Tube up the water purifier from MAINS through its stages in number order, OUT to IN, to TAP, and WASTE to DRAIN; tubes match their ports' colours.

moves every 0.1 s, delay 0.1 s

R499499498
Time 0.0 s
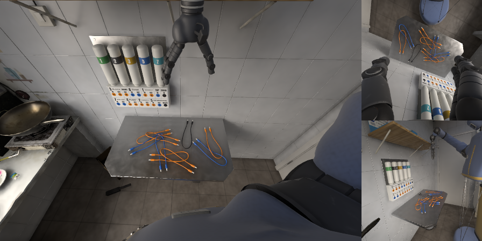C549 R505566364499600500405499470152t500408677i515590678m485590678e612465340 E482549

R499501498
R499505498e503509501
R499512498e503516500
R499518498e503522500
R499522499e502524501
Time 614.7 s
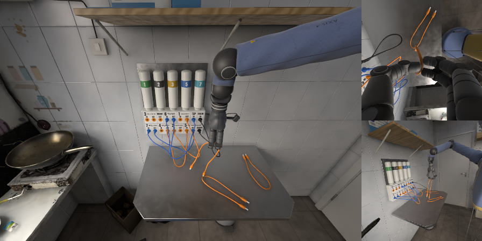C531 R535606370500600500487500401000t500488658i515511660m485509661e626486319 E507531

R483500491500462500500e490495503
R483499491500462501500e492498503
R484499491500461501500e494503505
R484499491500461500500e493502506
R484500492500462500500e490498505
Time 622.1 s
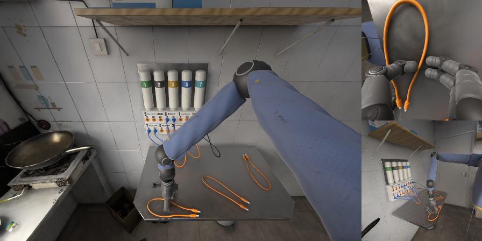C531 R482696353500600500510500600016t500480659i515518660m485519660e557530361 E507531

Rt500501500
hold
hold
R501499498t500499500i500502501m500501500
R504499497500501499500
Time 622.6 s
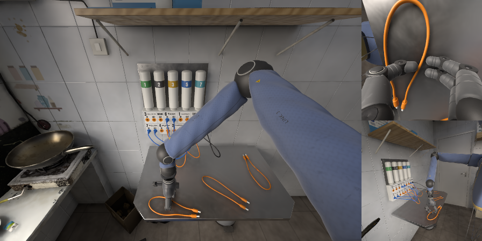C531 R483696355500600500510500600016t500480658i515519660m485519660e558530360 E507531

R508499494500503498500i500502501
R511499492500505497500
R514499491500506497500
R515499491499506497500
R514499491499506497500
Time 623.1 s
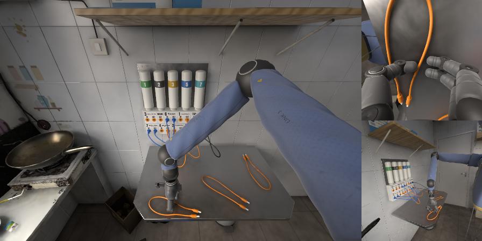C531 R488696352503600500516500599018t500479659i515520660m485520660e559530360 E507531

R514500491499506497500
R515500491500505497500
R515499492500503497500
R515499492i500501501
R516500492
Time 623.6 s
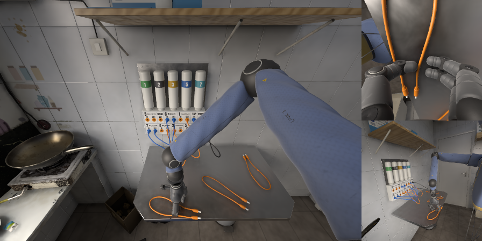C531 R496696348508600498525500597018t500479659i515520660m485520660e563529360 E507531

R516500492
R516500493i500500501
R515500493e522508500
R514500494e528515500
R511500495e522513500
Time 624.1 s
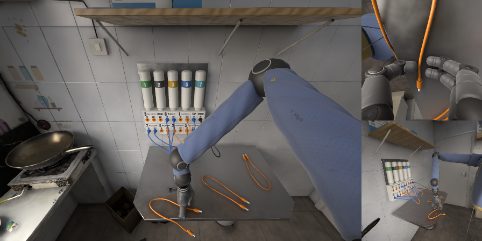C531 R505696344508600498525500597018t500479658i515519660m485520660e571530360 E507531

R506500496
R501499498
hold
R499500499
R499500499500501500500
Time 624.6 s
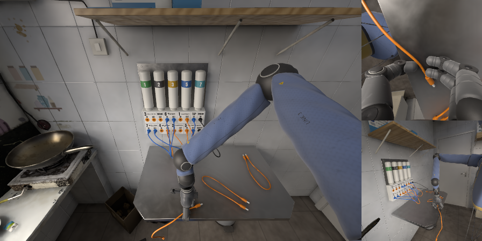C531 R508696343508600498525500597018t500479658i515519660m485520660e576532359 E507531

Ri500501501
hold
Ri500502501
hold
hold
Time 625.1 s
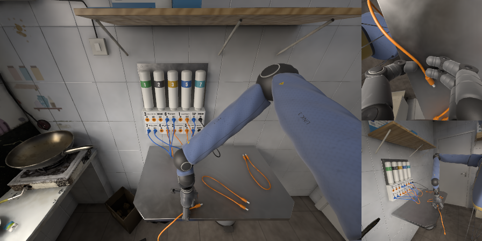C531 R508696343508600498526500597018t500479658i515519660m485520660e577532359 E507531

hold
hold
hold
Rt500505500i500496500m500495500
R500501500i500495500
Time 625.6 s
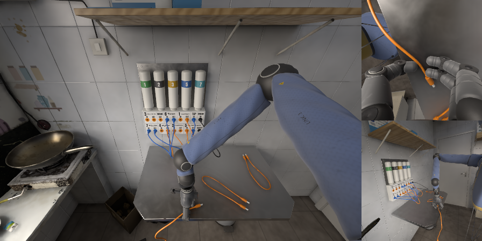C531 R508696343508600498526500597018t500479658i515519660m485520660e577532360 E507531

Rm500495500
R499500499t500504500i500496501m500495500
Ri500496501m500495500
Rt500504500i500496501m500495500
Rt500504500i500496501m500494500
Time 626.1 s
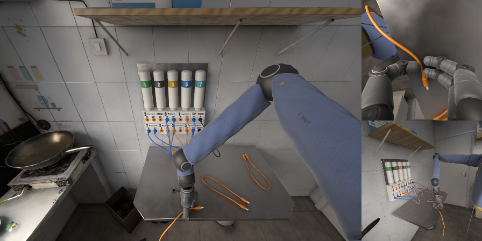C531 R508696343508600498526500597006t500484659i515513660m485514661e577532359 E507531

Rt500505499i500496500m500494499
Rt500505499i500495500m500494499
Rt500505499i500495500m500494499
Ri500496501m500494499
Rt500501499i500499500m500498498
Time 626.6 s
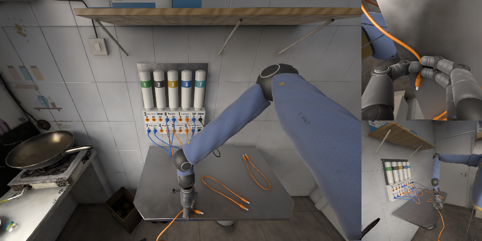C531 R508696343508600498526500597000t500489659i515507660m485509661e577532360 E507531

Rt500504497i500498498m500496497
Rt500505497i500497498m500495497
R499499498
R499494497
R499488496
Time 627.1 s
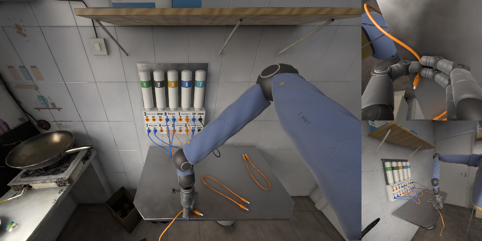C531 R508696343508600498526500597000t500489659i515507660m485508661e577532359 E507531

R499481494
R499478493
R499476492
R499479493
R500487496
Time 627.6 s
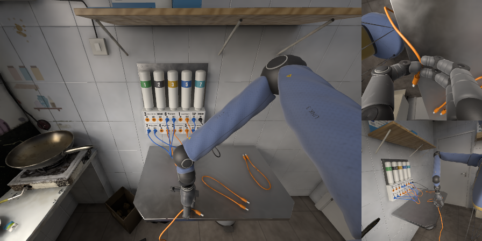C531 R508687340508600498526499597000t500489659i515507660m485507661e578525357 E507531

hold
R499499499
hold
hold
hold
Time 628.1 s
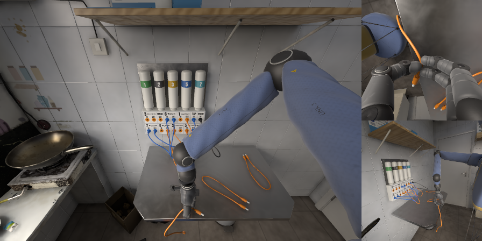C531 R509684339508600498526500597000t500489659i515507661m485507661e579523357 E507531

hold
hold
hold
R498500499
hold
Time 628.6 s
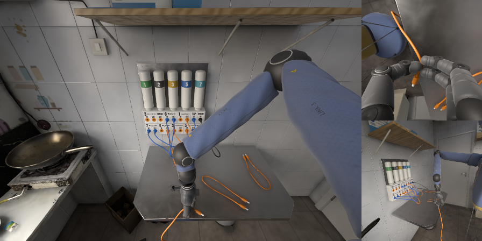C531 R509684339508600498526500597000t500489659i515507661m485507661e579523357 E507531

R499499499
hold
hold
hold
hold
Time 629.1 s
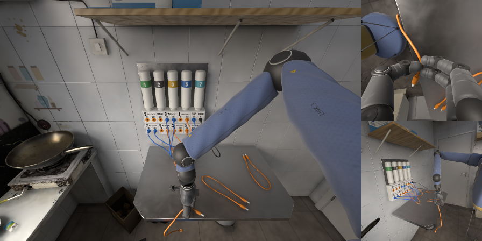C531 R508684339508600498526500597000t500489659i515507661m485507661e578523357 E507531

hold
hold
hold
hold
hold
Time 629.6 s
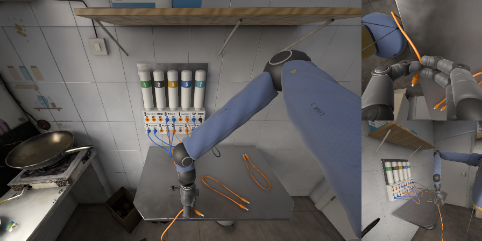C531 R508684339508600498526500597000t500489659i515507661m485507661e578523357 E507531

hold
hold
hold
hold
hold
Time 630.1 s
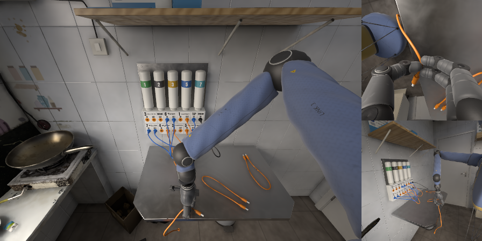C531 R508684339508600498526500597000t500489659i515507661m485507661e578523357 E507531

hold
hold
hold
hold
hold
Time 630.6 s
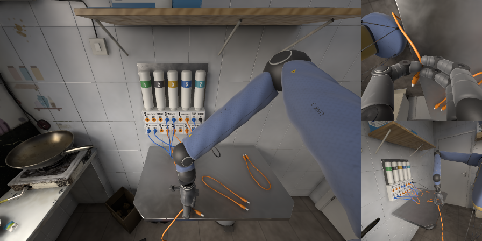C531 R508684339508600498526500597000t500489659i515507661m485507661e578523357 E507531

hold
hold
hold
hold
hold
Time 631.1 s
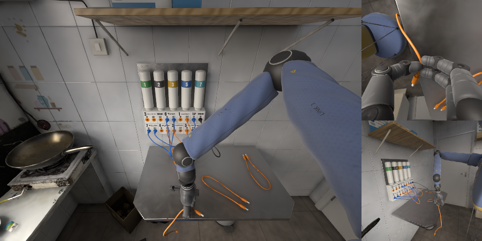C531 R508684339508600498526500597000t500489659i515507661m485507661e578523357 E507531

hold
hold
hold
hold
hold
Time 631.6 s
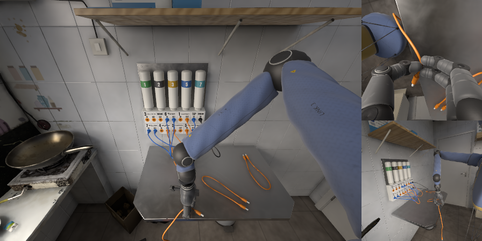C531 R508684339508600498526500597000t500489659i515507661m485507661e578523357 E507531

hold
hold
hold
hold
hold
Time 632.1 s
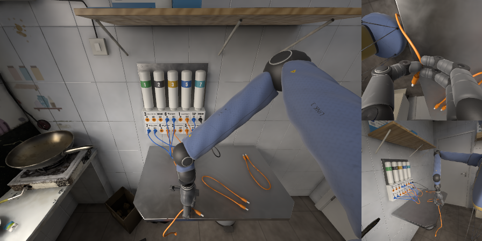C531 R508684339508600498526500597000t500489659i515507661m485507661e578523357 E507531

hold
hold
hold
hold
hold
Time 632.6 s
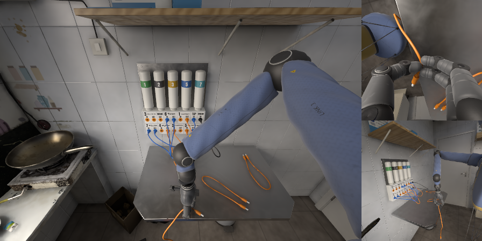C531 R508684339508600498526500597000t500489659i515507661m485507661e578523357 E507531

hold
hold
hold
hold
hold
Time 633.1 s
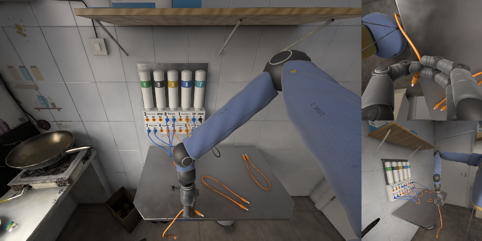C531 R508684339508600498526500597000t500489659i515507661m485507661e578523357 E507531

hold
hold
hold
hold
hold
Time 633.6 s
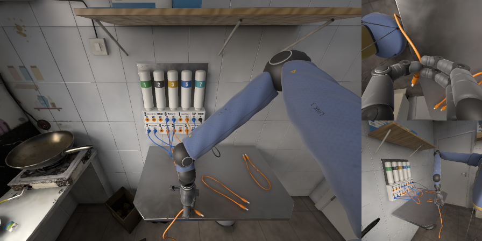C531 R508684339508600498526500597000t500489659i515507661m485507661e578523357 E507531

hold
hold
hold
hold
hold
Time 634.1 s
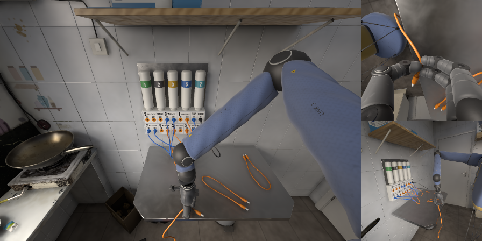C531 R508684339508600498526500597000t500489659i515507661m485507661e578523357 E507531

hold
hold
hold
hold
hold
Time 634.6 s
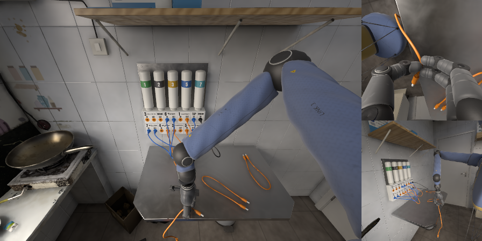C531 R508684339508600498526500597000t500489659i515507661m485507661e578523357 E507531

hold
hold
hold
hold
hold
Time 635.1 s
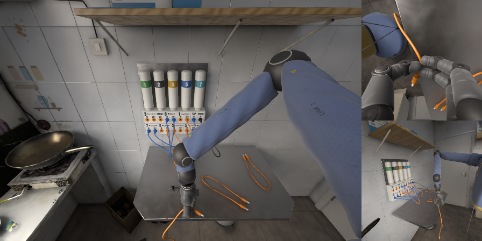C531 R508684339508600498526500597000t500489659i515507661m485507661e578523357 E507531

hold
hold
hold
hold
hold
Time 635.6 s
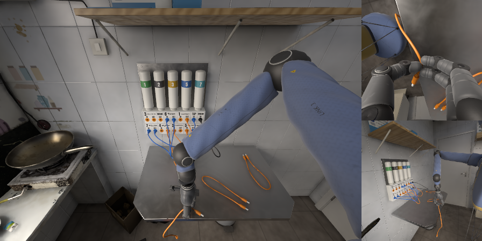C531 R508684339508600498526500597000t500489659i515507661m485507661e578523357 E507531

hold
hold
hold
hold
hold
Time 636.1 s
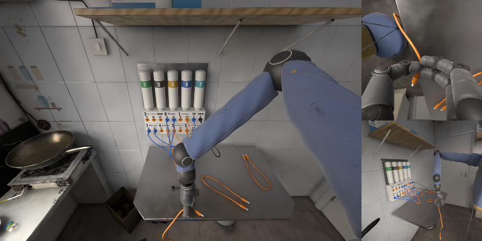C531 R508684339508600498526500597000t500489659i515507661m485507661e578523357 E507531

hold
hold
hold
R497482504
R494464510e504469489
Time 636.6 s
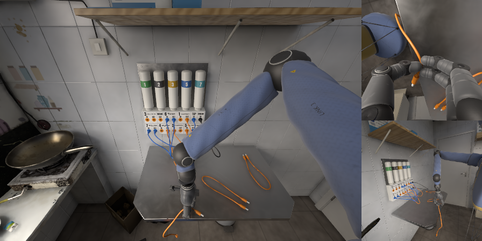C531 R508684339508600498526500597000t500489659i515507661m485507661e578523357 E507531

R492448513
R491439512
R491434512500505499500
R492437510500513499500e509458478
R492448508500524499500e509469482
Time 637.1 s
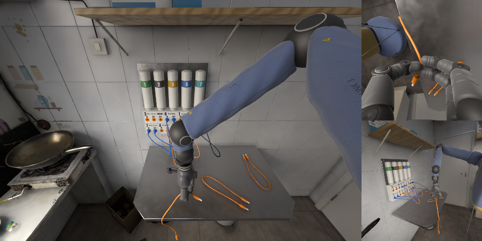C531 R505653346508600498531499595000t500489659i515507661m485507661e583496345 E507531

R493459506501534498500
R495470505501538498500
R495473504501539498500
R496474503500539498500
R496474503500539497500e509496495
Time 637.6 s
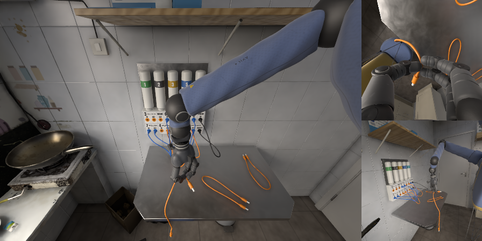C531 R502636349508599495577497564000t500489659i515507661m485507661e587491341 E507531

R495474503500540497500e509496495
R495475502500539497500e510498496
R495474502500539498500e513500496
R496474503499539498500e515501496
R496474502499539498500e516502496
